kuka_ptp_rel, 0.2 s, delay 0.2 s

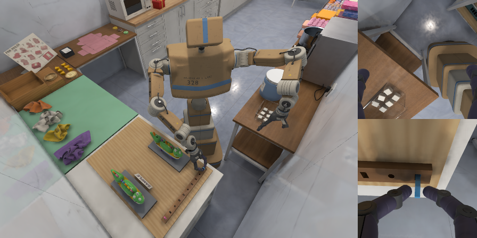R joints 84 8 -116 61 -34 -1 13, 552 -60 857, 35 35 -87, -70 71 0, 14, tips 0 -16 146, 0 15 146. L joints 123 38 -126 89 -76 25 -134, 430 360 1042, 0 0 -100, 0 -100 0, 126, tips 0 75 146, 0 -74 147. Torso joints 545. Base. Camera 971 -183 1915, -62 0 -79, 9 99 -7

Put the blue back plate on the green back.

R: GRIP(0.0)
R: SET_thumb({thumb_x 0.0, thumb_y 2.9, thumb_z 0.0})
R: SET_index({index_x 0.0, index_y -3.0, index_z 0.1})
